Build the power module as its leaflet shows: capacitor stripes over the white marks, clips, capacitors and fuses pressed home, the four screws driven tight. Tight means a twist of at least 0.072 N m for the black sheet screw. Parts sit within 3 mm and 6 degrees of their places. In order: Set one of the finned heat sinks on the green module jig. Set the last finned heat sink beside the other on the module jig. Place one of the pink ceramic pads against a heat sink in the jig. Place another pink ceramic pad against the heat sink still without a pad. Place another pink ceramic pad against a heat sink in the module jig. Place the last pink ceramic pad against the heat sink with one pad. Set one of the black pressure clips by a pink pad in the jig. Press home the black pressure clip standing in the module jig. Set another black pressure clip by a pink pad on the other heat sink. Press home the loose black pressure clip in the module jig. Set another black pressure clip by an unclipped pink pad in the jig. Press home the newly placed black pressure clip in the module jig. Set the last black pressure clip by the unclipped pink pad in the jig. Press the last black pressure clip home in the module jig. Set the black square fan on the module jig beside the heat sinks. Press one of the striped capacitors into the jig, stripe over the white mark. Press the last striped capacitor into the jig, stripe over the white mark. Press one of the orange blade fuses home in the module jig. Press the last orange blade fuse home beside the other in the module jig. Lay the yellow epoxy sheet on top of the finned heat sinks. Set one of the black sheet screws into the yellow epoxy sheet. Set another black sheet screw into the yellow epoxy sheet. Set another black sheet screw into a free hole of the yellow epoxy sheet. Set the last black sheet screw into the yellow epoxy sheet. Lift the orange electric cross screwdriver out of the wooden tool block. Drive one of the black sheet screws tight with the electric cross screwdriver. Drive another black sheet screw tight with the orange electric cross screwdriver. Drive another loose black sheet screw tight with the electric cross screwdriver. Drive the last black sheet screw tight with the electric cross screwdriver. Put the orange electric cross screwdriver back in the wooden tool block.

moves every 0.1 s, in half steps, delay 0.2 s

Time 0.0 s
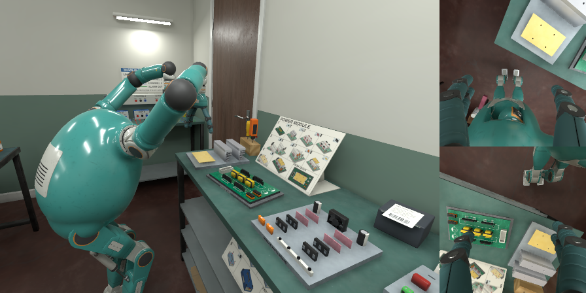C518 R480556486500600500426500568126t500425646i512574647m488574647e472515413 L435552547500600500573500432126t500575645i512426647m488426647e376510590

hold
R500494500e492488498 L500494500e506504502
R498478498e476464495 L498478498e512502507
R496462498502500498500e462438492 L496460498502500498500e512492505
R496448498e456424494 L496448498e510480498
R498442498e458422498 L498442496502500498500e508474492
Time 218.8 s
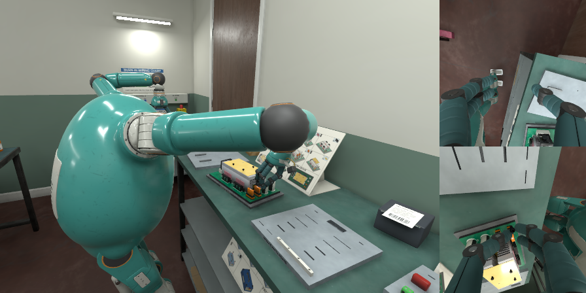C518 R543592427469594514413478457005t500491645i512511646m488514646e529523349 L420566554500600500584500554062t500541646i512462646m488462646e345514547

R474486620500476500500
R474488618502476499500e526504619
R474488618502476499500
R476490612500478500500i500499500
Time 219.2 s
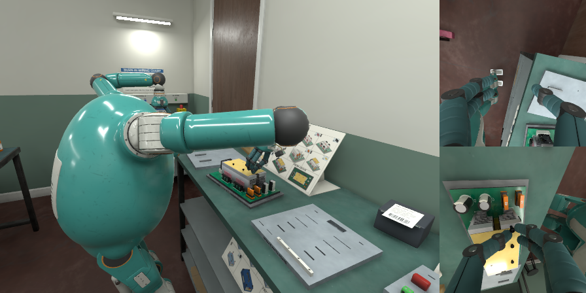C518 R537589454467594508423477441005t500491645i512511646m488514646e540528374 L420566554500600500584500554062t500541646i512462646m488462646e345514547

R480488600500480500500
R482494580500484500500
R486498560502488499500
R491510543502492499500
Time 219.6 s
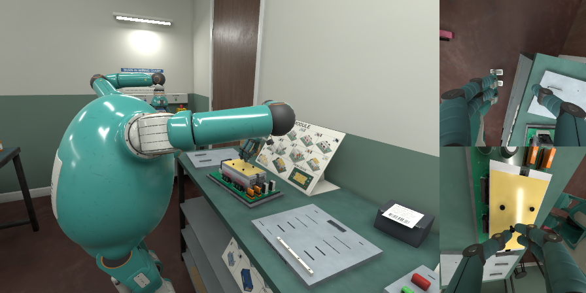C518 R532587478466594501434477429005t500490645i512511646m488514646e541529400 L420566554500600500584500554062t500541646i512462646m488462646e345515547

R496526526
R498526512500498500500
R499512504
R500502500
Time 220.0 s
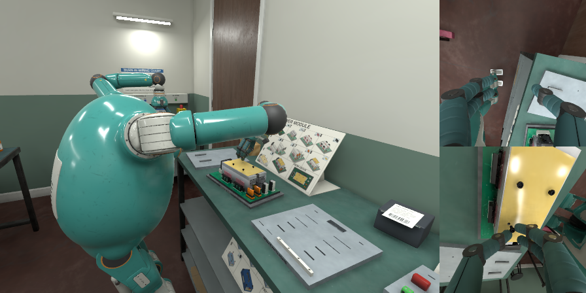C518 R530591486466594500437478425005t500490645i512511646m488514646e539531411 L420566554500600500584500554062t500541646i512462646m488462646e345515547

hold
hold
R498504501497500495500
R497508503494502492500
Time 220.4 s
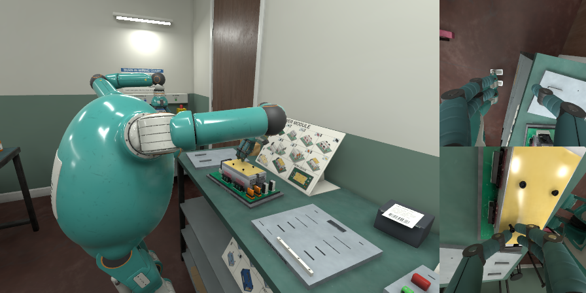C518 R530591486466594500438478425005t500490645i512511646m488514646e539532412 L420566554500600500584500554062t500541646i512462646m488462646e345515547

R497508503
R500506500
R500504500
hold
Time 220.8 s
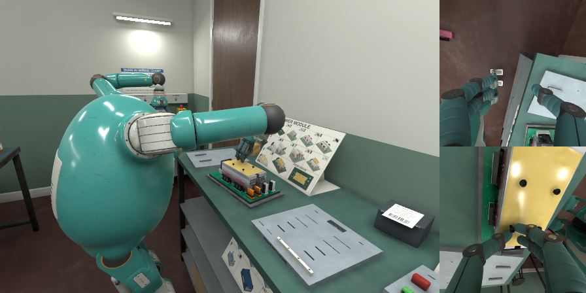C518 R530593486469595498436478426005t500491645i512511646m488514646e539531413 L420566554500600500584500554062t500541646i512462646m488462646e345515547

Ri500498499
hold
hold
Ri500499500
